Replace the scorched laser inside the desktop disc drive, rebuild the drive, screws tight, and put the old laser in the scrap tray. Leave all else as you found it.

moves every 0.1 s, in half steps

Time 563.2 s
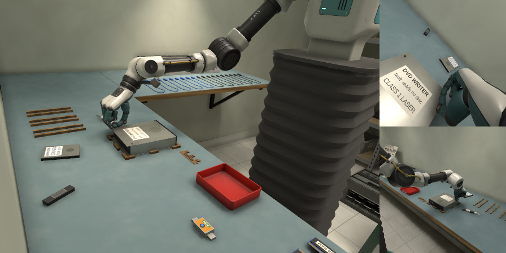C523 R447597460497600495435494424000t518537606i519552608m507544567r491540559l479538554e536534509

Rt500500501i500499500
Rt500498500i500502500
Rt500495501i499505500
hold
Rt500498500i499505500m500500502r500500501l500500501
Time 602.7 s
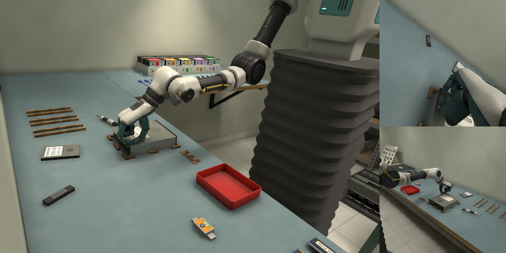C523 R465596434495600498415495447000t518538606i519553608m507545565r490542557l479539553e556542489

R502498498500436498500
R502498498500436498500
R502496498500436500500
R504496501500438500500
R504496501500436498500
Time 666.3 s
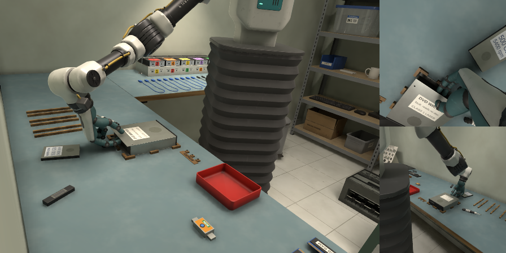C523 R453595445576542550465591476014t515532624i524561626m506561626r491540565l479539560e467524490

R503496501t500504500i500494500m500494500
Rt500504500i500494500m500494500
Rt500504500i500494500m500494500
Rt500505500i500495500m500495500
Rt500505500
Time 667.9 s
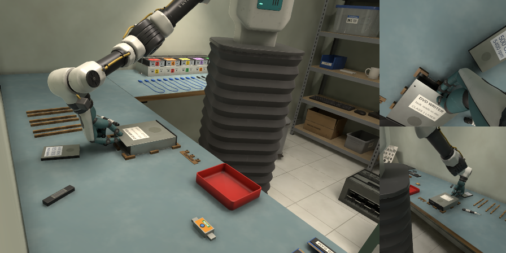C523 R453595444576542550465591476000t515540624i524551625m507552625r491541558l479540553e468524490

R505496504i497488495r499501498
R505494504
hold
Rm498489494r500502499l500501499
hold
hold
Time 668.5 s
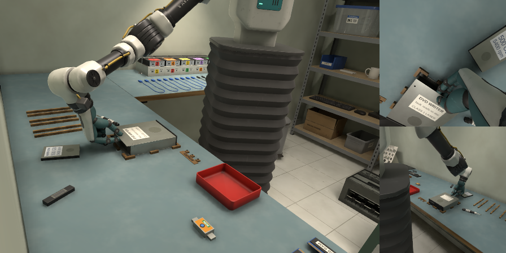C523 R453595444576542550465591476000t515540624i525551625m506552625r490543556l478541551e467524490

R505488504
R508480505
R508468505
R506460506
R509448506
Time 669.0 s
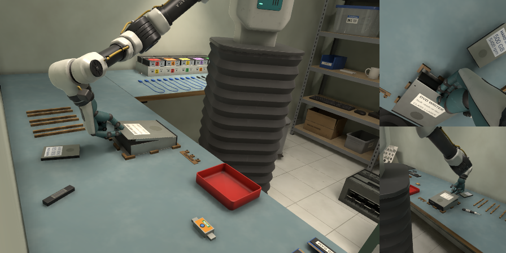C523 R454589445575542550465591476000t515540624i525551625m506551625r490543556l478541551e464522495

R512440509
R517436513
R522434517
R527434518500500500500t503521491m499491495l500501500
R531436521
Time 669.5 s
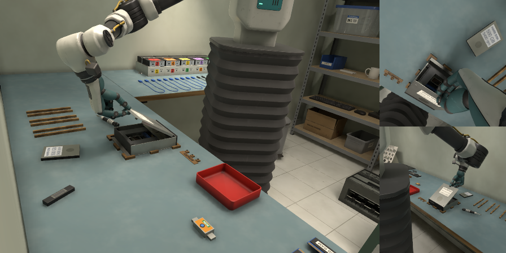C523 R459573449575543550464590476000t515540624i525550625m505551625r490543556l478541551e451509507

R525438515502492499500
R518434506502484499500
R512428493499474498500
R512428481497468499500
R513442459484468500500
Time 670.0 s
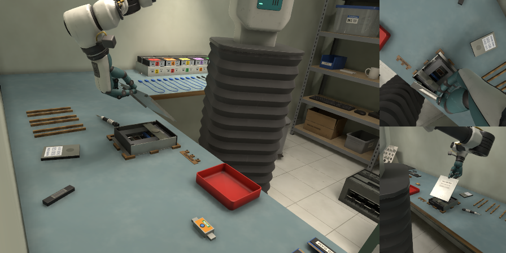C523 R462556448564544563470590468000t515539624i525550625m505550624r490543556l478542551e445496506

R512460442469474500500
R514468433462478499500
R514470431461478500500
R518470429462478502500m500492496
R519470428463478504500
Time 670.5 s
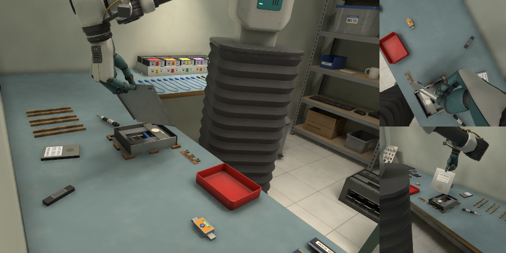C523 R465549429549566557480572434000t515539624i525550625m505550624r490543556l478542551e448501500

R520470425464478506500
R524472423463478508500
R525476422464480510500
R526482423464480510500
R528488422465478512500
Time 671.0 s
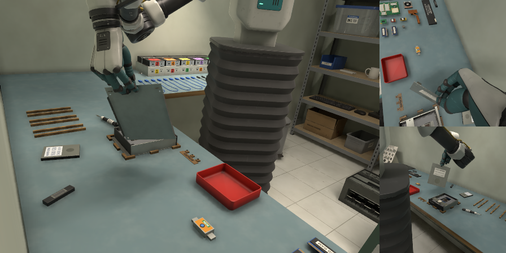C523 R470545408533585540490545411000t515539624i525550625m505550624r490543556l478542551e459514489

R530492421464478514500
R532494422465478516500
R532494422466480518500
R533494424467480520500
R536496424467480520500t503523490i496489495m500493497
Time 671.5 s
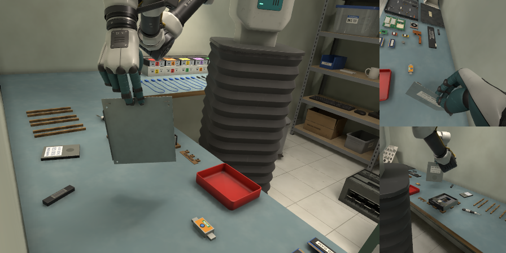C523 R477544386513598517504516401000t515539624i525550625m505551625r490543556l478542551e477524476

R538496428468480521500
R535496434470484520500
R523496461479490515500
R509496488
hold
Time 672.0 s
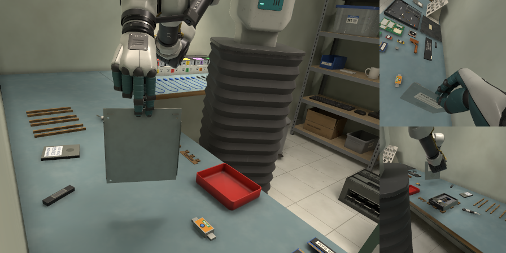C523 R483544373500600500513500401000t515540624i525550625m506551625r490543556l478542551e489528470

hold
hold
Rm500491495
B500502496
B501505488
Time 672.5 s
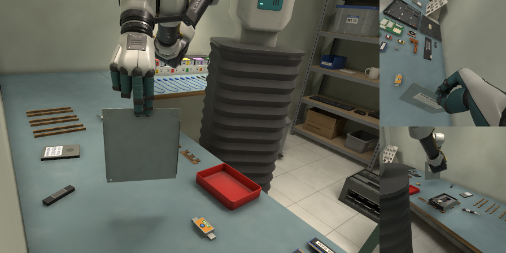C523 R481545374500600500512500401000t515540624i525550625m507551625r490543556l478542551e489528470

B502509478
B502513469
B503517462
B504520454
B504523446
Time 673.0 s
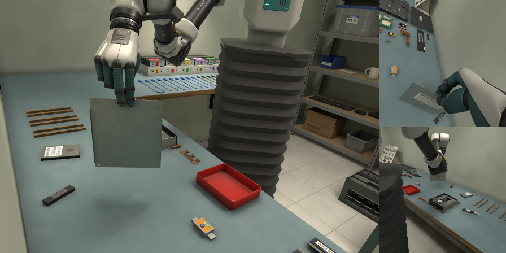C523 R470544387500600500498500400000t515540624i525550625m507551625r490543556l478542551e491528479

B505525440
B506528434
B506530429
B506532425
B507533421
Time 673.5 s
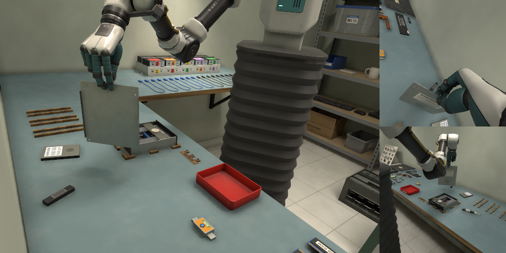C523 R454545414500600500472500404000t515540624i525550625m507551625r490543556l478542551e498528497

B508534419
B508534419
B508535418
B507535418
B507533421
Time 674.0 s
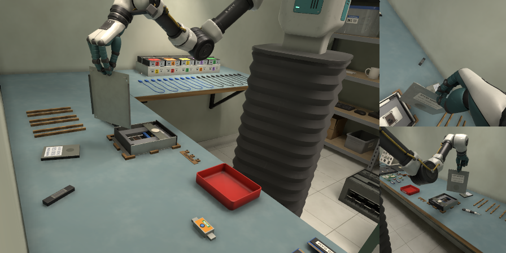C523 R445545450500600500444500417000t515540624i525550625m507551625r490543556l478542551e512528516

B507532423
B507530428
B506529433
B505526438
Rt504523490m498492496 B504524443
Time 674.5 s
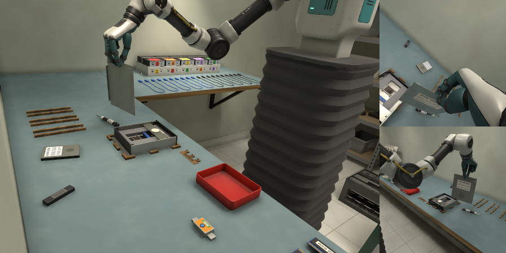C523 R446545481500600500425500434000t515540624i525550625m507551625r490543556l478542551e528528528

B504521450
B503518459
B503514467
Rm500491495 B502511475
B501507484
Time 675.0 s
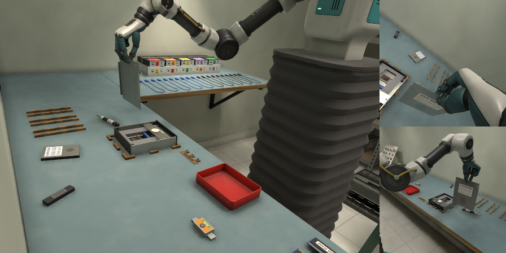C523 R450545496500600500417500445000t515540624i525550625m506551625r490543556l478542551e539528533

B500503493
hold
hold
hold
hold
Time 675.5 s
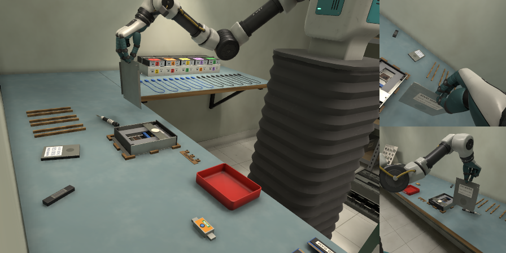C523 R450545498500600500416500445000t515540624i525550625m506551625r490543556l478542551e540528533

hold
R510526495498498502500
R514560495496498504500
R520576500495498509500
R522568504493498513500
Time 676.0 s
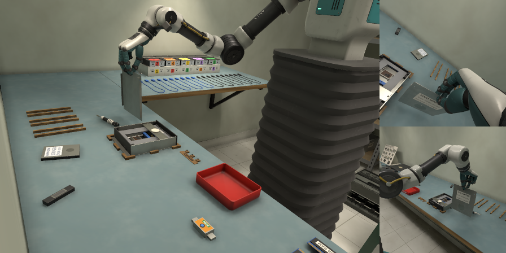C523 R452557497496600497417495444000t515540624i525550625m506551625r490543556l478542551e545532535

R521546506495498511500
R517526508495500511500
R528516515493502527500
R545514526490504543500
R560516534487500548500
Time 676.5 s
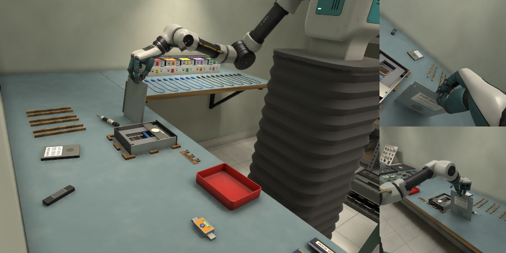C523 R459564501471595490421471446000t515540624i525550625m506551625r490543556l478542551e561538549

R564524538486496544500
R560532536485494536500
R556538535485490532500
R549542531483488528500
R547548530478488526500
